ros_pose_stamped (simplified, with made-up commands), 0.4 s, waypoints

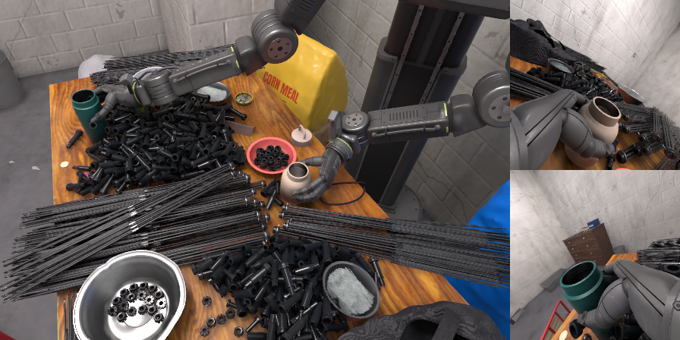R 384 -735 97, 77 -48 -43, -53 -85 0, 53, tips 12 6 105, 18 71 105, 3 72 105, -11 71 102, -23 67 91. L 357 -199 51, 47 -81 -35, -87 -50 0, 59, tips 14 -5 105, 18 -76 105, 3 -77 105, -11 -77 102, -23 -74 92. Camera 872 -88 703, -60 -24 -76, -38 92 1
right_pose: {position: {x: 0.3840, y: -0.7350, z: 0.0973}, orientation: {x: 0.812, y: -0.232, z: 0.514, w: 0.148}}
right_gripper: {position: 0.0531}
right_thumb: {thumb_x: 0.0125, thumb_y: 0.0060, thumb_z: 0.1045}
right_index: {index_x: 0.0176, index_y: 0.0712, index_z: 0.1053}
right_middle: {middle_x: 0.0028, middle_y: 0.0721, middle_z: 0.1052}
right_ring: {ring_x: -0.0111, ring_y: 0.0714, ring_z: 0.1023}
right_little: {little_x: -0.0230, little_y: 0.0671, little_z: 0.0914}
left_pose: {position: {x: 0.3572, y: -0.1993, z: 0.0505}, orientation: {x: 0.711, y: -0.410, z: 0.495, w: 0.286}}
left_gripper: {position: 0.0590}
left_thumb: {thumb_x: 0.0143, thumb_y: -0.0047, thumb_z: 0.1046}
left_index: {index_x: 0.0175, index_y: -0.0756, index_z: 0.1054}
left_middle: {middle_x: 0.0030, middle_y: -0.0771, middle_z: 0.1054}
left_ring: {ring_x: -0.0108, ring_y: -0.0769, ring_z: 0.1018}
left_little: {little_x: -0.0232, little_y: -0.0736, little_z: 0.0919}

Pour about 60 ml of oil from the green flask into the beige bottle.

right_pose: {position: {x: 0.3835, y: -0.7347, z: 0.1668}, orientation: {x: 0.812, y: -0.231, z: 0.515, w: 0.147}}
right_gripper: {position: 0.0381}
right_thumb: {thumb_x: 0.0176, thumb_y: 0.0560, thumb_z: 0.0855}
right_index: {index_x: 0.0166, index_y: 0.0417, index_z: 0.0983}
right_middle: {middle_x: 0.0041, middle_y: 0.0541, middle_z: 0.1012}
right_ring: {ring_x: -0.0104, ring_y: 0.0640, ring_z: 0.1020}
right_little: {little_x: -0.0230, little_y: 0.0636, little_z: 0.0914}
left_pose: {position: {x: 0.3563, y: -0.1989, z: 0.0498}, orientation: {x: 0.711, y: -0.409, z: 0.495, w: 0.288}}
left_gripper: {position: 0.0441}
left_thumb: {thumb_x: 0.0154, thumb_y: -0.0528, thumb_z: 0.0896}
left_index: {index_x: 0.0167, index_y: -0.0490, index_z: 0.1025}
left_middle: {middle_x: 0.0034, middle_y: -0.0612, middle_z: 0.1034}
left_ring: {ring_x: -0.0098, ring_y: -0.0686, ring_z: 0.1019}
left_little: {little_x: -0.0229, little_y: -0.0712, little_z: 0.0926}
